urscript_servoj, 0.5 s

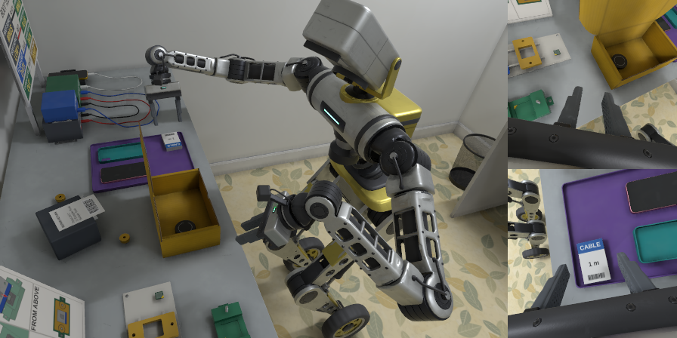R joints 56 57 -33 71 -88 105 -80, 479 -381 94, 1 47 -88, 100 -1 0, 70. L joints 35 58 -15 129 -105 81 11, 439 210 171, 55 -43 -72, -62 -79 0, 30. Torso joints 285. Base. Camera 664 689 817, -33 -68 -66, -92 38 7
servoj([0.9696, 0.9933, -0.5744, 1.2475, -1.5321, 1.8365, -1.3932]) # right
rq_move(93) # right
servoj([0.6188, 1.0130, -0.2589, 2.2505, -1.8411, 1.4200, 0.1862]) # left
rq_move(186) # left
set_torso([0.285])
set_base([0.000, 0.000, 0.0000])

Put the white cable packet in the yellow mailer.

servoj([0.8376, 0.9719, -0.5956, 1.2992, -1.5492, 1.6962, -1.3948]) # right
rq_move(111) # right
set_base([0.000, 0.000, 0.0001])
